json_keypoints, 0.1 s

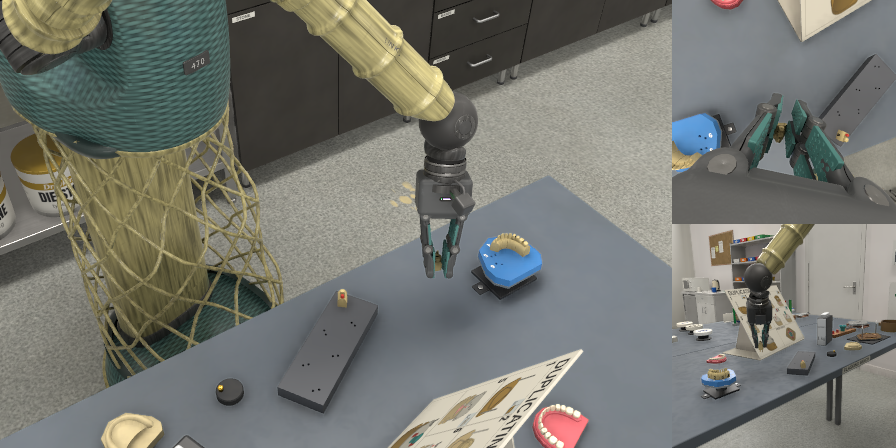R 774 -8 1084, 23 -28 -93, -75 -66 1, 15. Base. Camera 1196 -724 1951, -48 54 -69, 75 67 0
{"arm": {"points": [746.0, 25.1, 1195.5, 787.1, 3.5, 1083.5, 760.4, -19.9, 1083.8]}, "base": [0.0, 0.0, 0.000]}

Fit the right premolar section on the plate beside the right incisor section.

{"arm": {"points": [759.2, 73.8, 1195.4, 799.7, 53.3, 1083.3, 777.7, 32.4, 1083.3]}}
